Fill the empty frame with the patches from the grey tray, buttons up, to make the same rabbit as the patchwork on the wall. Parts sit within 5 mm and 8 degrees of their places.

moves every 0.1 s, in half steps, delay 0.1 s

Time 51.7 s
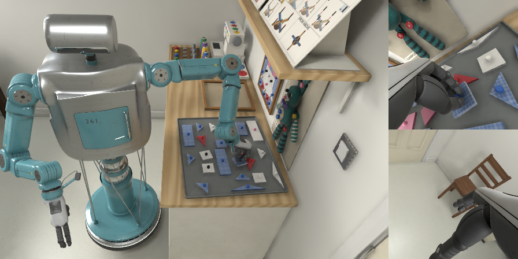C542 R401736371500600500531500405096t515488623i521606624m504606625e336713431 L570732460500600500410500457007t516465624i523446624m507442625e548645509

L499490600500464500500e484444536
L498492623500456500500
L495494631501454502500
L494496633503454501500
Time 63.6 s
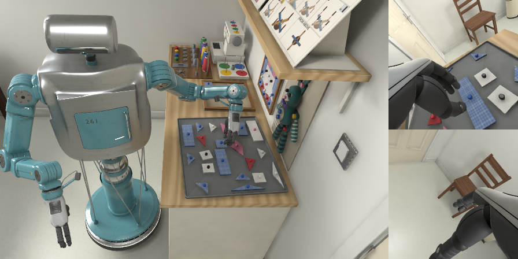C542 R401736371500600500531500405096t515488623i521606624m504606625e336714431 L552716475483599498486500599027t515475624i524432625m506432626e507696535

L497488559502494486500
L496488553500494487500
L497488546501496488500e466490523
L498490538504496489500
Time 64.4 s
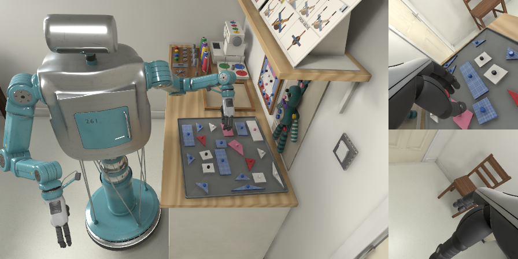C542 R401736371500600500531500405096t515488623i521606624m504606625e336713431 L552712493500600499480501598027t515475624i524432625m506432626e493694544

hold
hold
L480516505
L456534514500502500500
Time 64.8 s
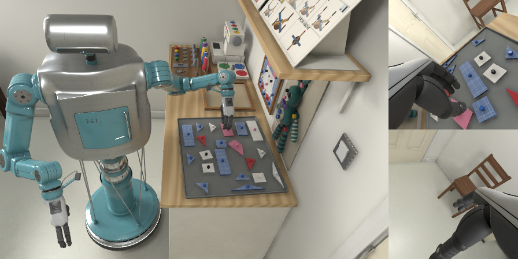C542 R401736371500600500531500405096t515488623i521606624m504606625e336713431 L552712494500600500480500598027t515475624i524432625m506432626e492694544

L432542524500504500500
L415542527500506500500
L407542528
L405540529501506502500e385486501
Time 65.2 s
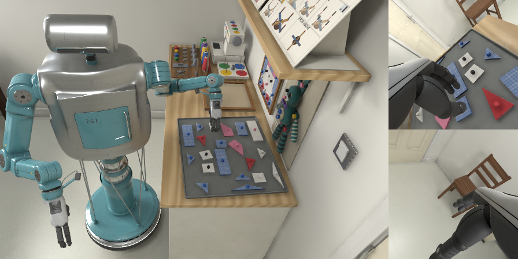C542 R401736371500600500531500405096t515488623i521606624m504606625e336713431 L536721499500600500483500599027t515475624i524432625m506432626e476697544

L406538531501506502500e388454516
L410536529500506500500e391430523
L422538526500504500500e410430516
L437542521e437442508
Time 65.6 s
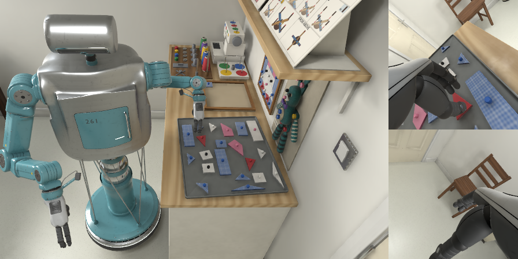C542 R401736371500600500531500405096t515488623i521606624m504606625e336714431 L515730506501600500487500599027t515475624i524432625m506432626e447685547

L462536514499502503500e463462506
L479524508e486480504
L493512503500502500500e495492503
Le498498501
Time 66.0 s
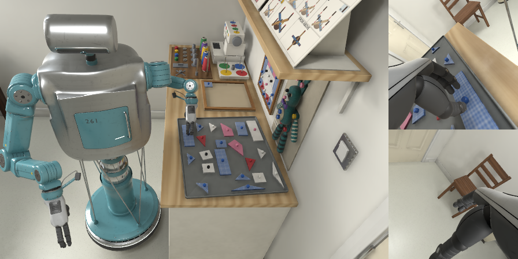C542 R401736371500600500531500405096t515488623i521606624m504606625e336713431 L510735507500600500488500599027t515475624i524432625m506432626e442680547

hold
hold
L502514499t500494500i500504500m501506500e505494506
L501526502e512488512
L501526502i500504500m500506500e509486514
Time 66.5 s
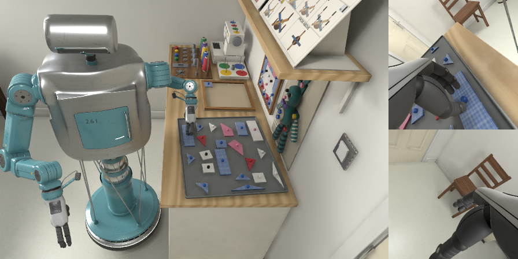C542 R401736371500600500531500405096t515488623i521606624m504606625e336713431 L510737507500600500488500599026t515473624i524433625m506433626e442679548

L500516500t500496500i500504500m500506499e509490509
L500508500t500496500i500504500m500506499e503494505
Lt500496500i500504500m500505500
L500500500t500496500i500504500m500505500
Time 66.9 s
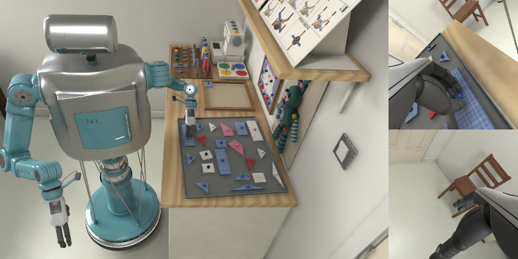C542 R401736371500600500531500405096t515488623i521606624m504606625e336714431 L510741508500600500488500599011t515467624i524439625m507442625e444677550

Lt500499500i500504500m500499500
Li500504500
Lt500500499i500505500
Lt500495498i500501499m500503499
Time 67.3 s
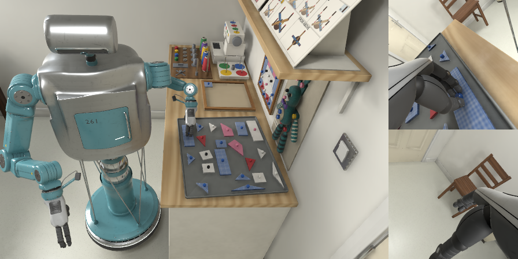C542 R401736371500600500531500405096t515488623i521606624m504606625e336714431 L510740508500600500489500599009t515466625i524442626m507442625e444677550

L500498500t501493498m500504499
L500488500t501494499e501488506
L501476502500498500500e504474514
L505464506500496500500i499502499e509462520
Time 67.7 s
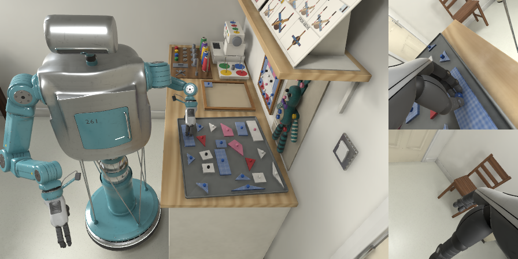C542 R401736371500600500531500405096t515488623i521606624m504606625e336714431 L510740508500600500488500599007t515465624i524442625m507443625e444676551

L514456511500492500500t500496499e507464519
L533464528500482500500
L551476547500470500500
L572486568500458500500
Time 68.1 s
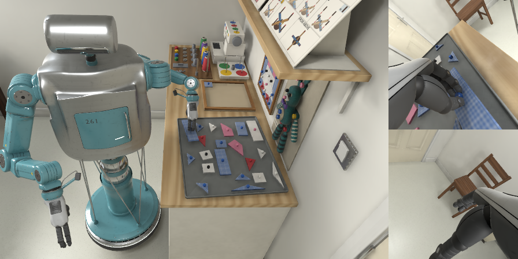C542 R401736371500600500531500405096t515488623i521606624m504606625e336714431 L515731512500600500479500598007t516465624i524442625m507443625e446669555

L587492581500450500500
L593496584500446500500i500502500
L594498586500446500500e545496516
L595498588501446497500t500495499m499503499e543506511
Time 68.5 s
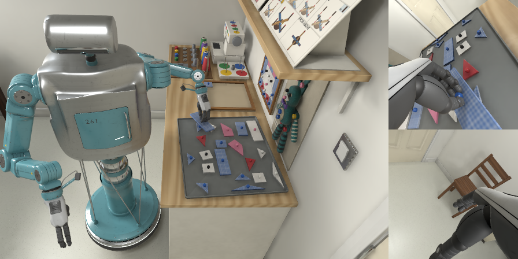C542 R401736371500600500531500405096t515488623i521606624m504606625e336714431 L530730526499600500450500586007t516465624i524442625m507443625e452669557

L596498590501446497500m499504499e545540496
L595500588502444499500e549570481
L594502586502444499500i499503499e562580473
L592502587502444499500e571560477
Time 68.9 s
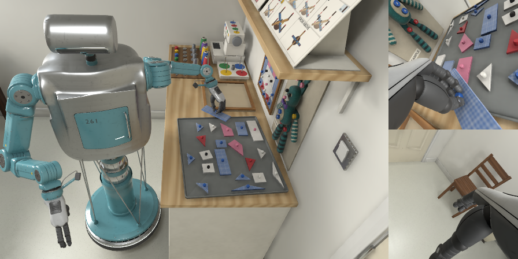C542 R401736371500600500531500405096t515488623i521606624m504606625e336714431 L550729545500600499420500561007t516465625i524442625m506444626e462676557

L593504589502444499500
L595504588503444501500
L591506585503446501500
L580508575502454499500
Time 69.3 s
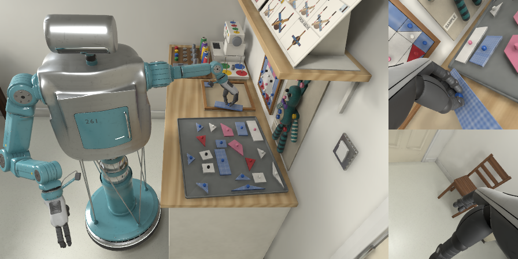C542 R401736371500600500531500405096t515488623i521606624m504606625e336714431 L570730563499600499403500524007t516465625i524443625m506444626e478683554

L563510559504464498500
L540516538504476498500
L520520519502486499500
L508514507t499495498
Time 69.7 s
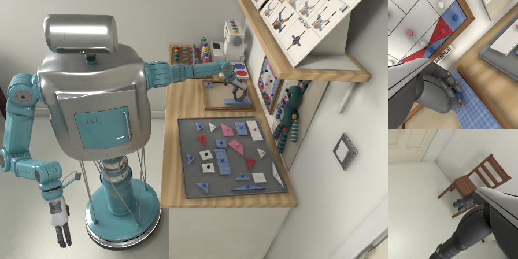C542 R401736371500600500531500405096t515488623i521606624m504606625e336713431 L583732576500600499400500498007t516465625i524443625m506444626e492681553

Lt499496499i499502500m500502499
L500502500
L499502498502500499500t499496499
Li500502499
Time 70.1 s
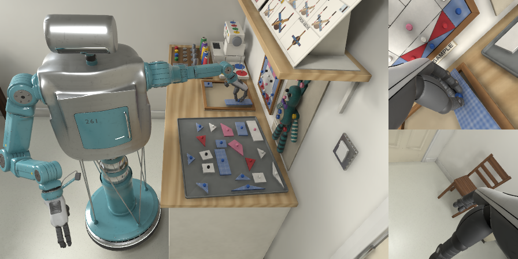C542 R401736371500600500531500405096t515488623i521606624m504606625e336714431 L584734577500600500400500495007t515465625i523442626m506444626e493682553

L500500500
L499500503500506500500
L499500503500516500500
L498502501500518500500
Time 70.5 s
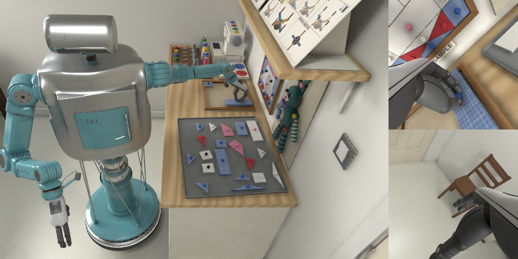C542 R401736371500600500531500405096t515488623i521606624m504606625e336714431 L584734577500600500400500498007t515465625i524443625m506444626e494681553

L500510500
L500518500
L500522500
L502520499
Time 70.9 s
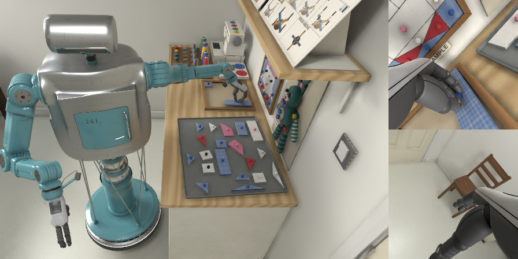C542 R401736371500600500531500405096t515488623i521606624m504606625e336714431 L584736577500600500400500505007t515465625i524443625m506444626e495682552

L505514496
L505508496
L501506497
L500504500
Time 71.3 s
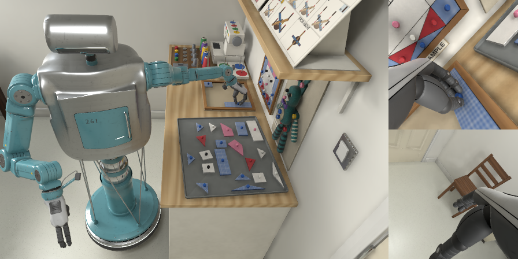C542 R401736371500600500531500405096t515488623i521606624m504606625e336714431 L585739576500600500400500505007t515465625i524443625m506444626e496683551

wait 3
L500500500t500497499
Lt500499500i500501500m500501500
Lt500501500i500499500m500499500
Lt500501500i500498500m500498500
Lt500502500i500498500m500498500
L500496500t500503500i500497500m500497500
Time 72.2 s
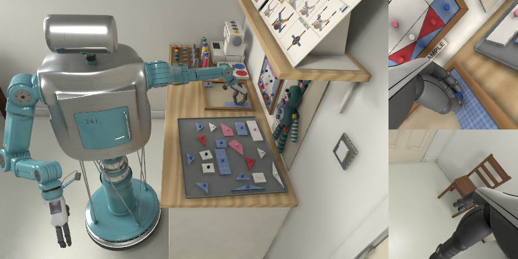C542 R401736371500600500531500405096t515488623i521606624m504606625e336714431 L585739576500600500400500504010t515466625i524441625m506442626e496683551

L500480500t500506500i500494500m500493500
L496462497500498500500t500507500i500492500m500491500
L485456487501490502500
L470462474501478502500
